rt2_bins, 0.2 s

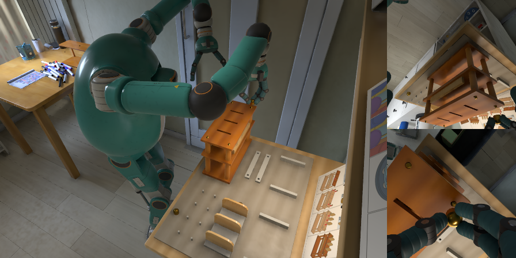R 476 -113 228, 2 2 -100, 94 33 3, 8, tips 0 -13 144, 12 12 146, -12 13 146. L 328 34 250, 12 -48 -87, 98 20 3, 126, tips 0 75 145, 12 -74 147, -12 -74 147. Base. Camera 323 -867 753, -6 75 -66, 100 4 -5

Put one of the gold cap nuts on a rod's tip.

0 128 131 122 127 128 146 255 128 128 128 128 128 128 128 128 128 128 128 128 128 128 128 0 128 128 128 128 128 128 128 128 128 128 128 128
